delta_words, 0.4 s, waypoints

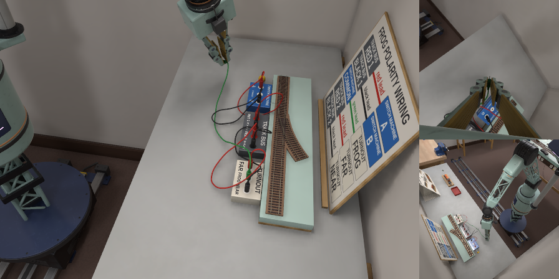R 40 617 931, 22 91 35, 82 -36 44, 10. Base. Camera 1595, 0 73 69, 100 0 0

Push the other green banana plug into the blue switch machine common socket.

R right 13 up 12 near 18 tipnear 18 ccw 16 tipright 12 close 5
